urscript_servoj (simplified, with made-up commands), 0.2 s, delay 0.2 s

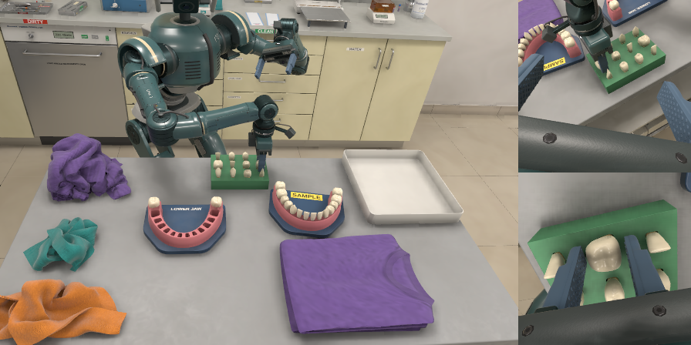R joints 80 29 -78 92 -99 96 17, 491 -111 54, 1 1 -100, 70 -72 0, 38. L joints 52 45 -21 136 -92 72 -17, 372 73 275, 36 -82 -44, -90 -18 -39, 110. Torso joints 319. Base. Camera 1112 -986 870, -45 64 -62, 77 63 8
right: servoj([1.3938, 0.5109, -1.3643, 1.5984, -1.7270, 1.6835, 0.2887])
right: rq_move(166)
left: servoj([0.9122, 0.7941, -0.3731, 2.3771, -1.6041, 1.2631, -0.2951])
left: rq_move(0)
set_torso([0.319])
set_base([0.000, 0.000, 0.0000])

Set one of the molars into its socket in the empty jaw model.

right: servoj([1.3933, 0.5114, -1.3642, 1.5986, -1.7273, 1.6825, 0.2883])
right: rq_move(250)
set_base([0.000, 0.000, 0.0004])
